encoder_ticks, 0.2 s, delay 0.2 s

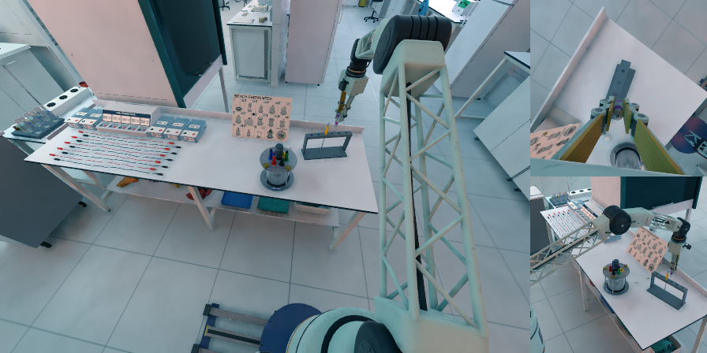R joints 2 65 48 0 65 61, 1094 -31 297, 2 0 -100, -89 -46 -2, 21. Torso joints 321. Base. Camera 55 224 945, 62 11 -78, 18 -98 0
2067,2790,2597,2047,2792,2741,21,321,0,0,2048

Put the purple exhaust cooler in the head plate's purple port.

2026,2721,2716,2049,2752,2576,7,321,0,0,2048
